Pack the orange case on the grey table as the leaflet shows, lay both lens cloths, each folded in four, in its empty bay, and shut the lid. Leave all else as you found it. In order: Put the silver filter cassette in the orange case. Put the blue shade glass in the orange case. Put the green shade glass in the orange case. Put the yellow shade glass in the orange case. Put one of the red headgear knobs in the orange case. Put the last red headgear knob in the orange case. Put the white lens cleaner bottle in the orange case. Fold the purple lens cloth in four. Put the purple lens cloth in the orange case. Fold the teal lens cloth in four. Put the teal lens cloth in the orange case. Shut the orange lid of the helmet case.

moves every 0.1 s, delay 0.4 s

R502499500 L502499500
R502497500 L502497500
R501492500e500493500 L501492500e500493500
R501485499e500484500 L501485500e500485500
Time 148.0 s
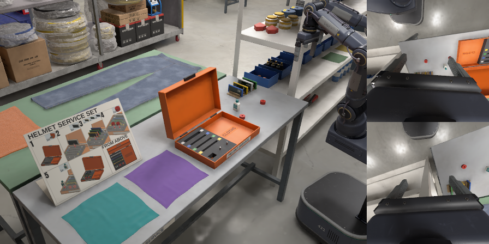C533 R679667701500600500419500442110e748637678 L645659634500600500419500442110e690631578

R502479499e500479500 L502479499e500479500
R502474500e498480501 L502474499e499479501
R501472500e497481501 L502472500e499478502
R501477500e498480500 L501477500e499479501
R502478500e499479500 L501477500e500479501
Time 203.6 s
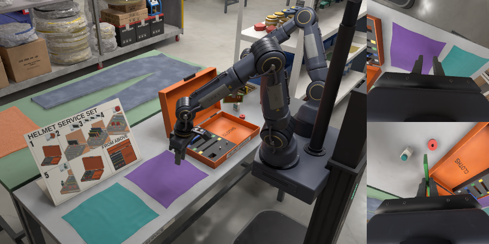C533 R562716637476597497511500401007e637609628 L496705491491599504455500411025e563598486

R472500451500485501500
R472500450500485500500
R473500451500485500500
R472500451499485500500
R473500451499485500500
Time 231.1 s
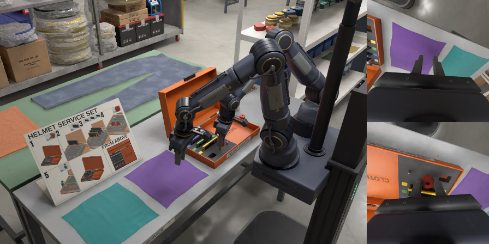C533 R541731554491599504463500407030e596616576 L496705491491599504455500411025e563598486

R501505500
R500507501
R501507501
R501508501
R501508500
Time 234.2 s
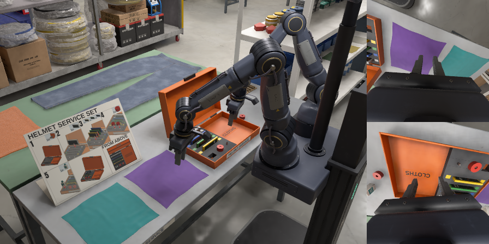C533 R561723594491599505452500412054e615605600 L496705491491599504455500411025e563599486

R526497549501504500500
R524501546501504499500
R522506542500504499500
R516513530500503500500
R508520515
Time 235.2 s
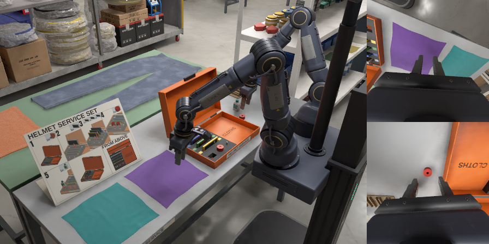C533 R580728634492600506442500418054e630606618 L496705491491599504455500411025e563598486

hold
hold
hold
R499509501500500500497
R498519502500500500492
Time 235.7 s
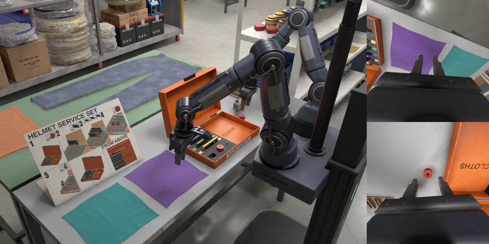C533 R580730634492600506442500418054e628607619 L496705491491599504455500411025e563598486

R498528503
R497530503500500501490
R498528502
R500521501
R501511501
R501503500
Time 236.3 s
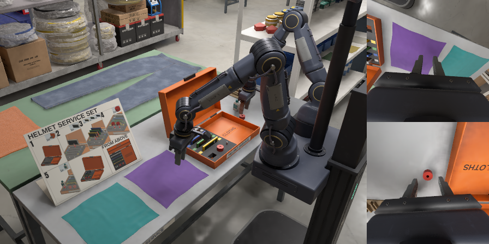C533 R579737635493600506442501418053e621611621 L496705491491599504455500411025e563598486

hold
R501499500500500500460
R501500500500500500460
R500500500500500500460
hold
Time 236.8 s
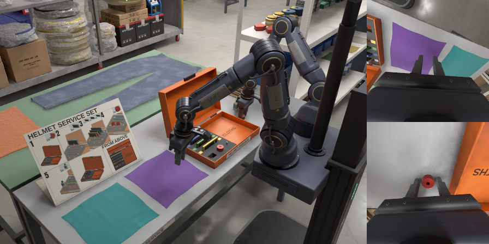C533 R578746635492599506442500418044e614616624 L496705491491599504455500411025e563598486

R501499500500500500468
hold
hold
hold
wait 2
R502487499
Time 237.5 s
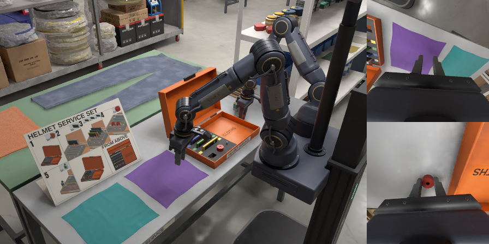C533 R578746636492600506442500418031e614616624 L496705491491599504455500411025e563598486

R502473498
R503460496
R502454492500499500500
R495458480500495500500
R488468466500492500500
R483483456499490500500
R481494452499488500500
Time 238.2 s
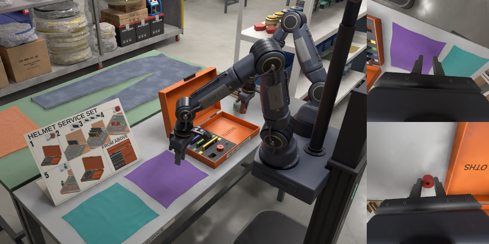C533 R579734634492599506442500418031e622610621 L496705491491600504455500411025e563598486

R479499450500487500500
R479499449500487500500
R479498449500488500500
R479498449500488500500
R478498449499487501500
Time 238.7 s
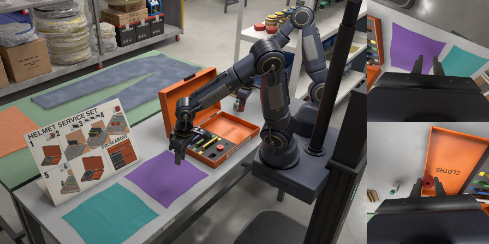C533 R570722611491599504460500409031e625603610 L496705491491600504455500411025e563598486

R479499450499488501500
R480499451500488500500e478508483
R481500452500488500500
R483507458500489500500
R486515467499492501500
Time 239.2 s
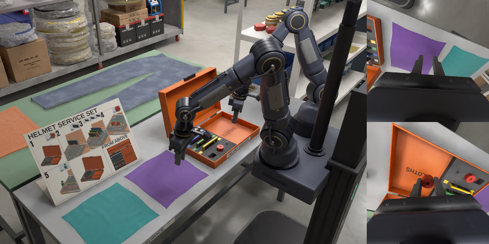C533 R559722587490599502480500402031e616604601 L496705491491599504455500411025e563598486

R493521483499496501500
R499522495
R502514500
hold
hold
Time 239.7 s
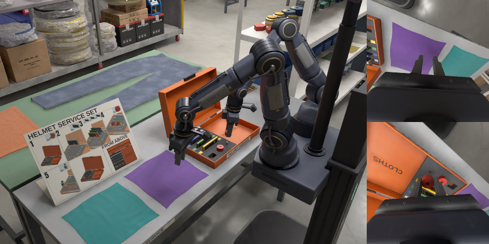C533 R550726565490600500498500400031e604610591 L496705491491599504455500411025e563598486

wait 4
R501502500
R500505499
R500507499501500500500
R501507500
R502507500
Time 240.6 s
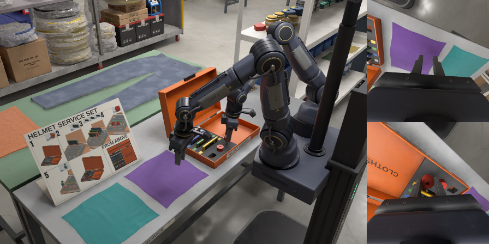C533 R550731564490599500498500400031e600613589 L496705491491599504455500411025e563598486

R502508500
R501509500
R501508500
R501505500
hold
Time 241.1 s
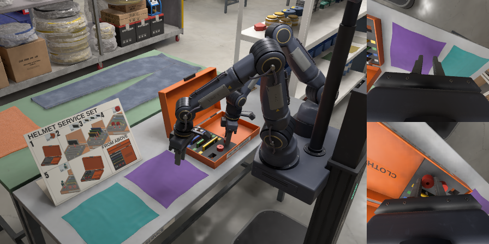C533 R550735564490600501498501400031e597615587 L496705491491599504455500411025e563598486

hold
R502500500500500500511
hold
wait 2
R501499500
hold
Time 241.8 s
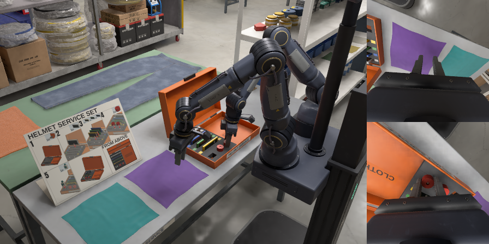C533 R550739564490599501498501400031e595616586 L496705491491599504455500411025e563598486

R501497500
R501488500
R501476501
R503465507500501500500
R506459516500504500503
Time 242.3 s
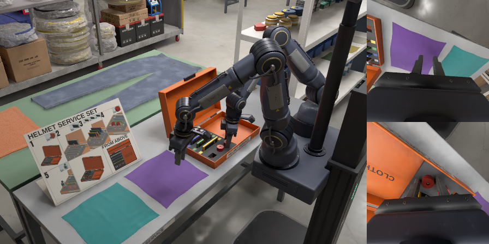C533 R550738564490600501498501400042e596616586 L496705491491600504455500411025e563598486

R510467530500508500500
R513482542500511500505
R515491550500513500500
R515494551500514500506
R516495552500514500500
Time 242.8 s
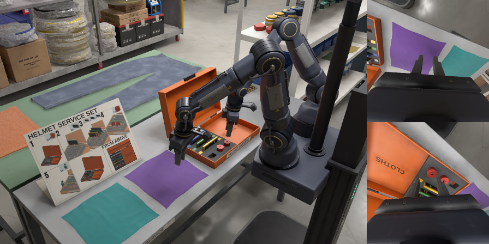C533 R551723569490599501494501400042e605609591 L496705491491599504455500411025e563598486

R516496550500514500500
R516495552500514500500
R516495552500514500500
R516495551500514500500
R515496551500514500503
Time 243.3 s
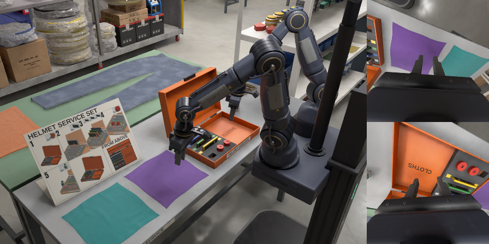C533 R558719595490599503470500405048e617604603 L496705491491600504455500411025e563598486

R515495551500514500500
R516495550501513500500
R516495551501513500500
R516496551500514500500
R515499548500513500500
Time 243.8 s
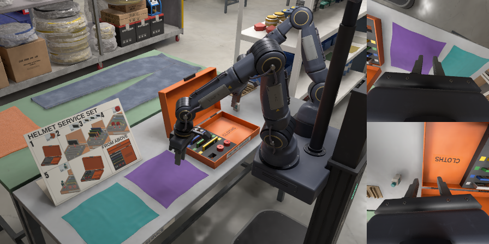C533 R566716623491600505446499416049e626604612 L496705491491599504455500411025e563598486

R513503541500511500500
R508512527500507500500
R504518512501503500500
R501513503501501500500
R501504500
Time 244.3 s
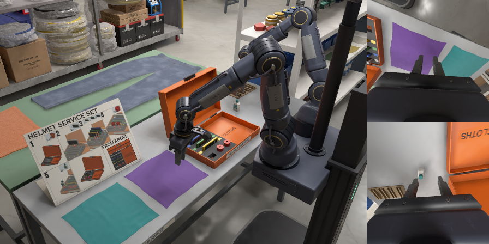C533 R573715650493600507427500431051e631606619 L496705491491599504455500411025e563598486

R501499500
hold
hold
R500511502
R499522503500500500492
R499530504
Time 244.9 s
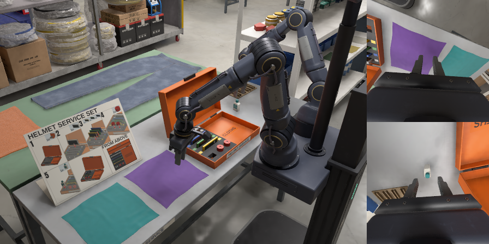C533 R574721655494600507424500435051e628609623 L496705491491599504455500411025e563598486

R499532504500500500485
R500530503
R500523501
R500514500
hold
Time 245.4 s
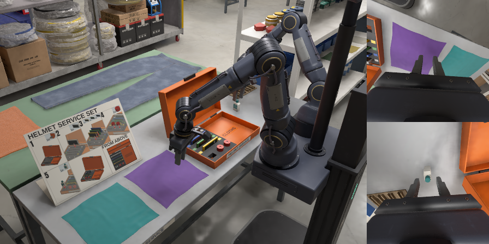C533 R574731657494600507424500435037e624613626 L496705491491599504455500411025e563598486

hold
R501499500500500501464
R501499500
hold
hold
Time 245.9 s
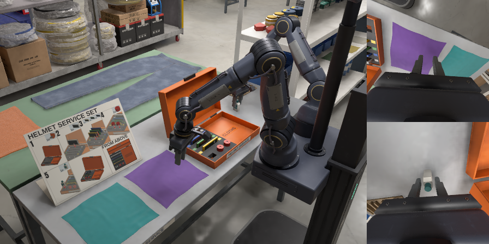C533 R573739657494600507424500435036e618618629 L496705491491599504455500411025e563598486

hold
hold
hold
hold
R501487500
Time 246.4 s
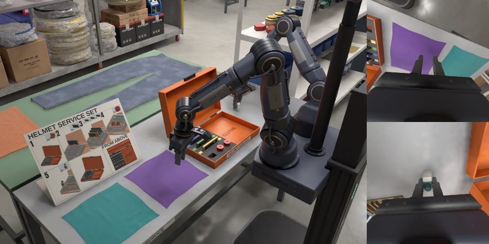C533 R573739657493600507424500435021e618618630 L496705491491599504455500411025e563598486

R501474499
R499461493500498500500
R496458485500494499500
R490467473500488500500
R486483463500484500500
R484493457500482500500
R484497456500481500500
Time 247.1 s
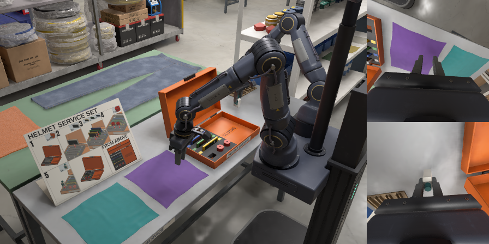C533 R573730656493599507425500434021e623613626 L496705491491599504455500411025e563598486

R485499456500481500500
R484499456500481500500
R484499456500481500500
R484499457499481500500
R485499457499481500500
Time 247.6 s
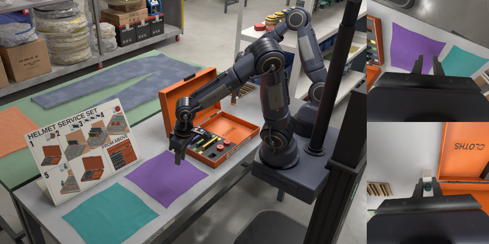C533 R565720635491599505450500414021e624607617 L496705491491600504455500411025e563598486

R485499457500482500500
R485499456500482500500e485504492
R485499457500482500500
R484499457499481500500
R484498456499481501500
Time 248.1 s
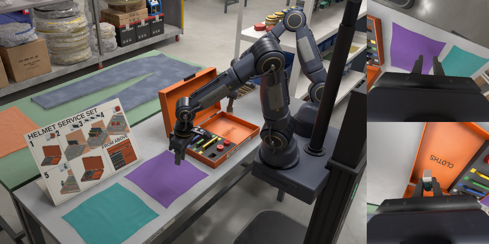C533 R557720614491600502480500402021e619607613 L496705491491599504455500411025e563598486

R485498457500481501500
R485499456500481500500
R485499457500481500500
R485499457500482500500
R485499458500482500500
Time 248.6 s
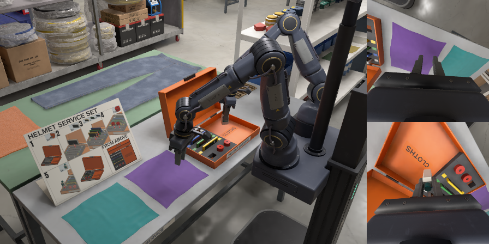C533 R548720590491600498514500401021e611610608 L496705491491599504455500411025e563598486

R485499457499481501500
R486499457499481501500
R486500457500482500500
R487506460500483500500
R488513466500485501500
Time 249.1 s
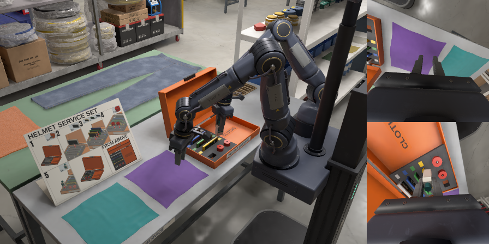C533 R538719564492600496551500414021e598616598 L496705491491599504455500411025e563598486

R494520481500492501500
R499521494
R501514500499500500500
hold
hold
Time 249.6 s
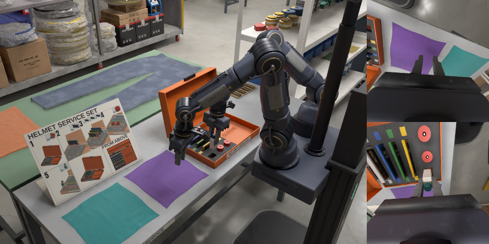C533 R532722545494600493573500432021e589623589 L496705491491599504455500411025e563598486

hold
hold
hold
hold
R502503500501499501500
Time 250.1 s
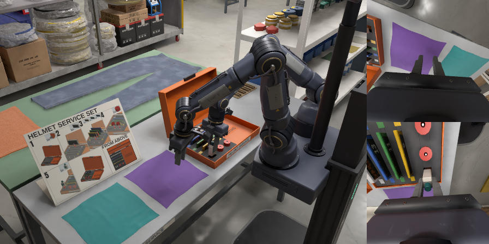C533 R531729543494600492575499434021e586627588 L496705491491599504455500411025e563598486

R503506500
R502507500
R501507500
R501510500
R502512500
R502513500
R501512500
R501507500
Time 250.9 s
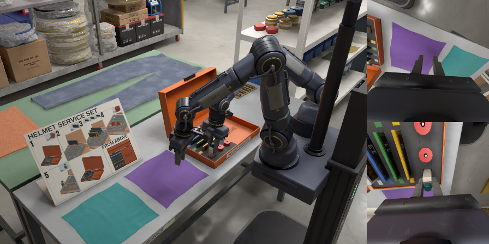C533 R531732543493600493575500434021e585628587 L496705491491599504455500411025e563598486

hold
hold
R501500500500500500513
hold
hold
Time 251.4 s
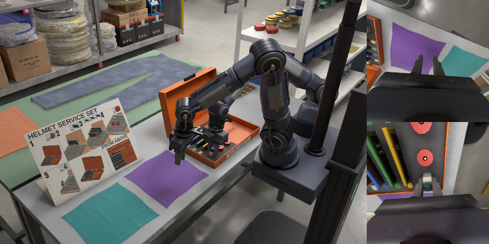C533 R531738543493600493575500434021e583631586 L496705491491599504455500411025e563598486

hold
hold
hold
R501494500 L506498505
R501485500 L513497513
R503474501 L523496524
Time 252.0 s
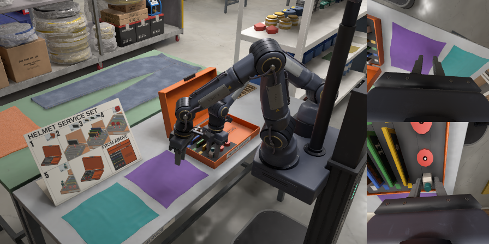C533 R531738543494600493575500434034e583631586 L496705491491600504455500411025e563598486

R505464503 L532497534
R510463510 L533497536
R519471521 L527498529
R526480529 L519499519
R529488531 L509499508
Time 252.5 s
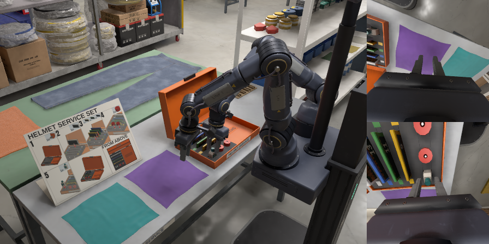C533 R532730543493600493575500434034e585628587 L502704499491599504455500411025e567598484

R527492528
R522494523
R514496515
hold
hold
